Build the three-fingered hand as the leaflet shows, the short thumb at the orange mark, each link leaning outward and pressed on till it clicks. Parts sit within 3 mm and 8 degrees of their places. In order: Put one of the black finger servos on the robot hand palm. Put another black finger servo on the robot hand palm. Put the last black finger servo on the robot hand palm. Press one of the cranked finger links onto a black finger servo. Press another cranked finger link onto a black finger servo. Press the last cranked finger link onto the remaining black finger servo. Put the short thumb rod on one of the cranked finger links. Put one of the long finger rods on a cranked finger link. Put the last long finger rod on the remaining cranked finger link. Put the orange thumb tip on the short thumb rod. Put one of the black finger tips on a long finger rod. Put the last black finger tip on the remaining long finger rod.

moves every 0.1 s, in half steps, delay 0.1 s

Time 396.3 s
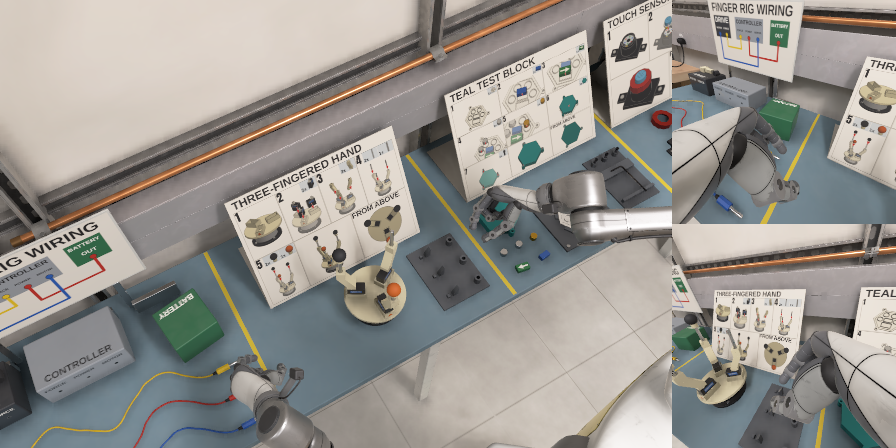C558 R567801431448577463442500582010t515532634i516569636m507547580r489543571e695765411 L450819363518576562596499473027t514479634i516419636m507453580r489456571e477763239

L471564455500470500500e549556492
L478558471501474501500e541550507
L486550486500480503500e534546517
L494536503499488501500
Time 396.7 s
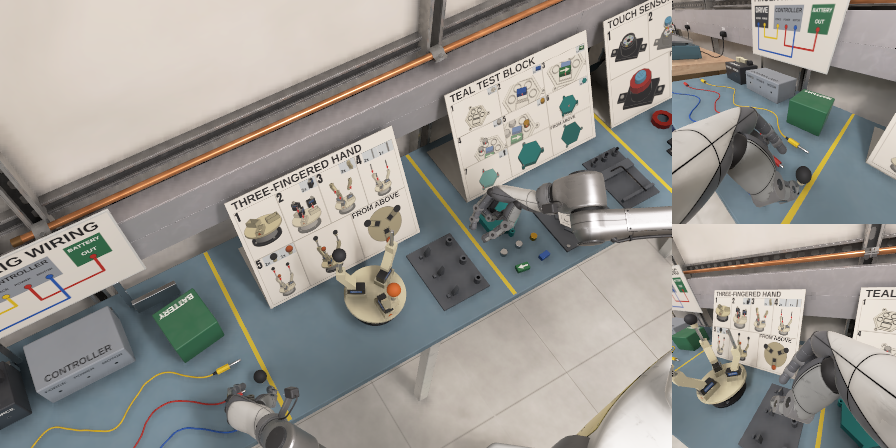C558 R567801431448577463442500582010t515532634i516569636m507547580r489543571e695765411 L443833355504576564600500494027t514479634i516419636m507453580r489456571e488777237

L500520511500494500500
L502508510
hold
hold
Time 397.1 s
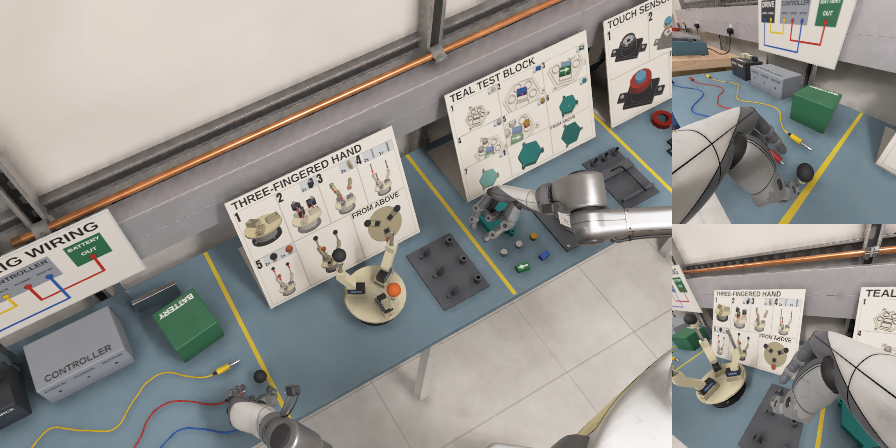C558 R567801431448577463442500582010t515532634i516569636m507547580r489543571e695765411 L443836357502576564600500497027t514479634i516419636m507453580r489456571e490780240

hold
L501506507
L503514517499498501500
L503522525
L503526528
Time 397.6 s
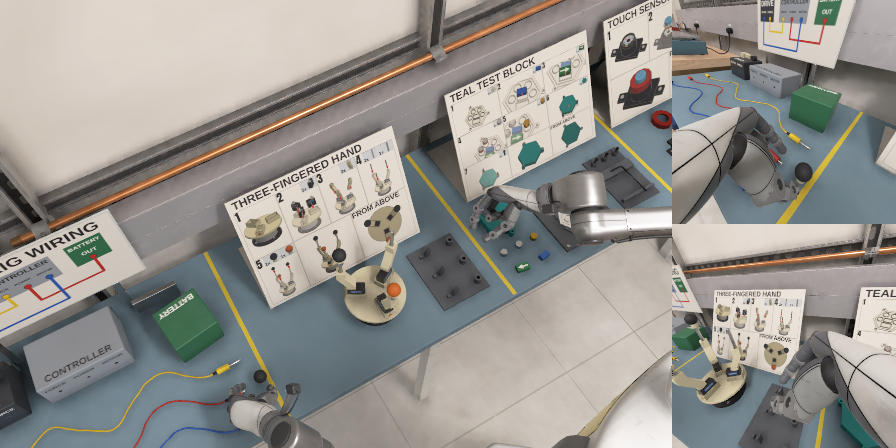C558 R567801431448577463442500582010t515532634i516569636m507547580r489543571e695765411 L443837358502577564600500497027t514479634i516419636m507453580r489456571e491781242

L503524528
L503520523
L503512514
L500506508
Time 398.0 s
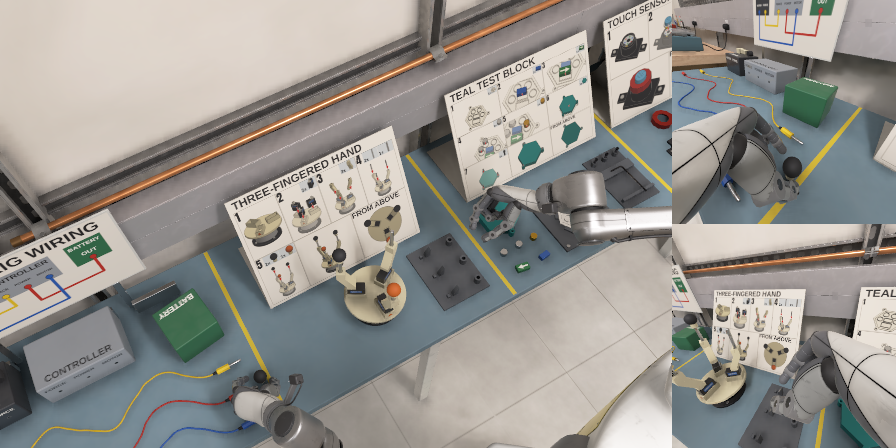C558 R567801431448577463442500582010t515532634i516569636m507547580r489543571e695765411 L443842364502577564600500497027t514479634i516419636m507453580r489456571e493786248

hold
hold
hold
Lt501497500i500505499
Lt501495500i500506499
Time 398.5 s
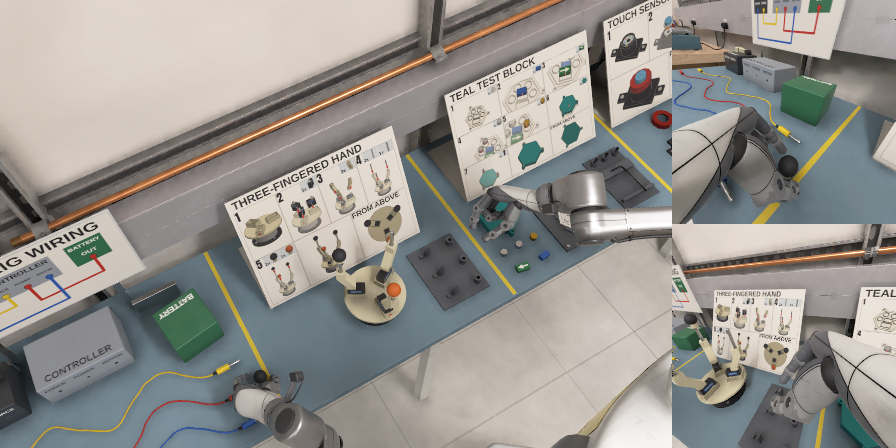C558 R567801431448577463442500582010t515532634i516569636m507547580r489543571e695765411 L443843365501577564600500498026t514479634i516420636m507453580r489456571e493786250

Li500506500
Lt501496500
Lt501497500i500504500
Lt501497500i500505500
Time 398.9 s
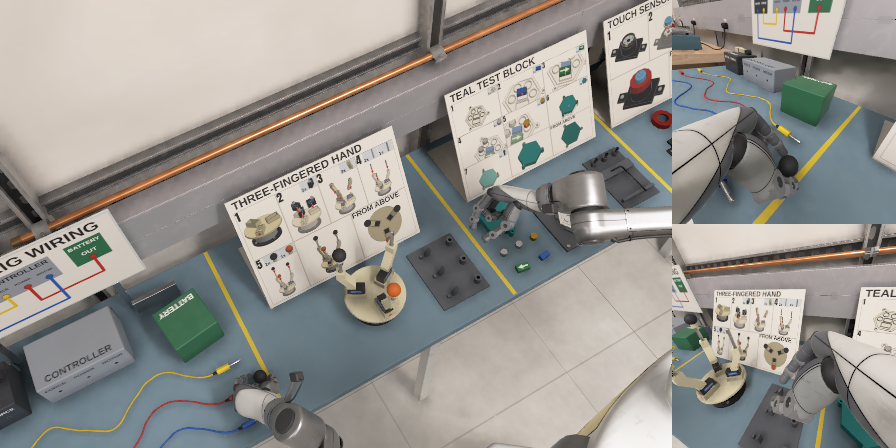C558 R567801431448577463442500582010t515532634i516569636m507547580r489543571e695765411 L443843365501577564600500498018t515474634i517426636m507453580r489456571e493786250

Lt501496500i500505500
Li500505500
Lt500498500i500503499
Lm500500498r500500498
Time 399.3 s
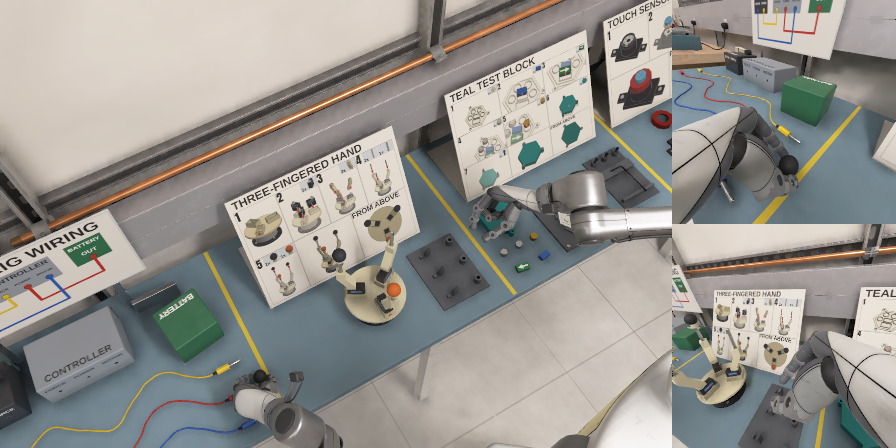C558 R567801431448577463442500582010t515532634i516569636m507547580r489543571e695765411 L443843365501577564600500498014t515472634i516429636m507453580r489456571e493786250

L501494499t500498499m500500497r500500497
L501484499
L506472494500502500500t500496499m500500498e483482489
L517458488500506500500e477472475
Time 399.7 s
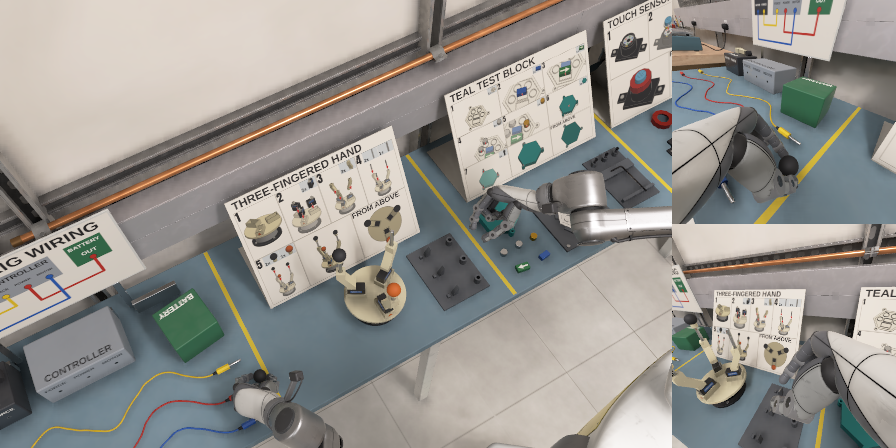C558 R567801431448577463442500582010t515532634i516569636m507547580r489543571e695765411 L443842365501577564600500498014t515472634i516430635m507453577r489456569e493786250

L535446487500514500500e476466465
L558434495501522501500e476462465
L575428512500526503500e473462476
L582428527500528503500t500498500i501504500m500500499r500499499e469464495
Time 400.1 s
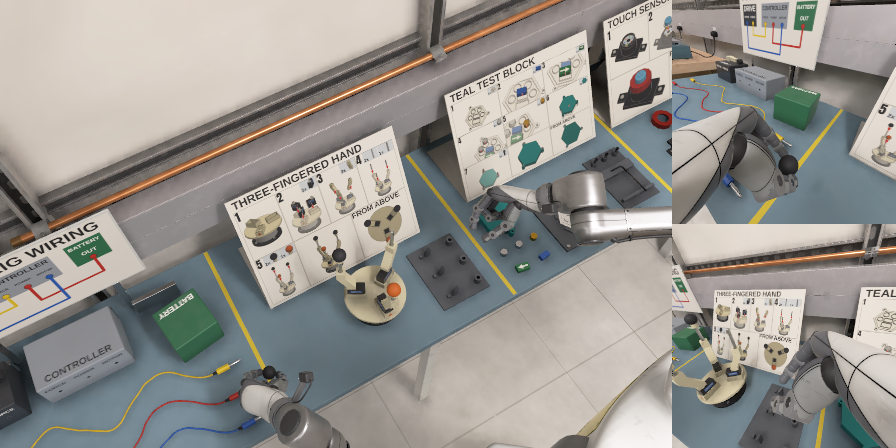C558 R567801431448577463442500582010t515532634i516569636m507547580r489543571e695765411 L452830364508577564599501487014t515471634i516429635m507453577r489456568e488780243

L584430540501530501500e466468512
L583432547501530501500
L581432551500530500500
L580434556500530500500
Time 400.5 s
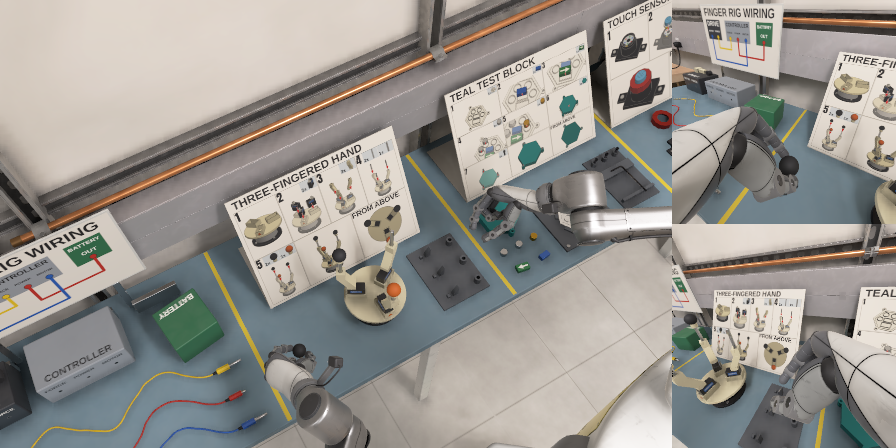C558 R567801431448577463442500582010t515532634i516569636m507547580r489543571e695765411 L469817372518577561595503468014t515472634i517430636m507453576r489456567e483774244

L578434560501532501500e461472554
L577436561501532501500e463472561
L576438563501530501500e465474570
L576440566501530501500e470478577
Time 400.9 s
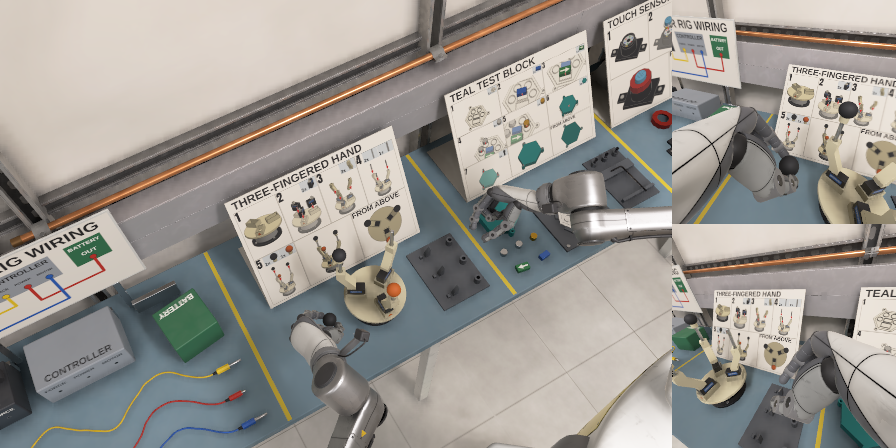C558 R567801431448577463442500582010t515532634i516569636m507547580r489543571e695765411 L485804384530577556586504449014t515472634i517430636m507453576r489455567e476769254

L574440570501530501500e471476584
L573440571501530501500e474474589
L572444576501530501500e478472594
L569446578503530500500e484470599
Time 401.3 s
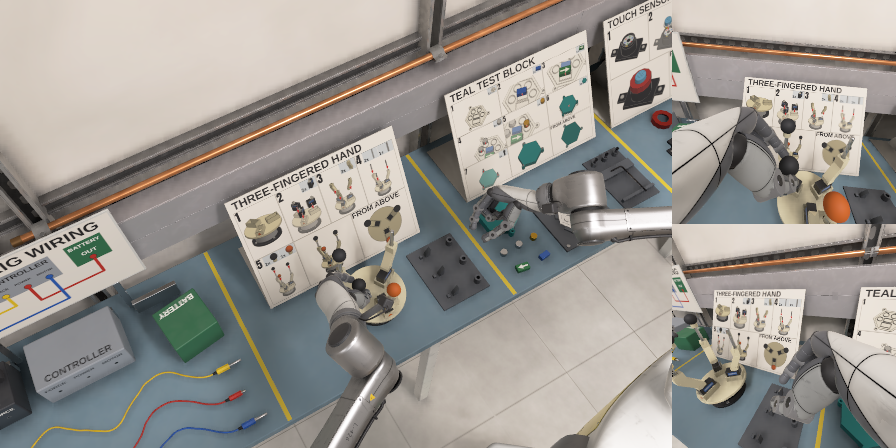C558 R567801431448577463442500582010t515532634i516569636m507547580r489543571e695765411 L501793398540577550573506432014t515472634i517430636m507453576r489455567e470765270

L566450581503528500500
L560454581501528501500t500496499i499502499
L549464581501526501500
L535474576503522500500
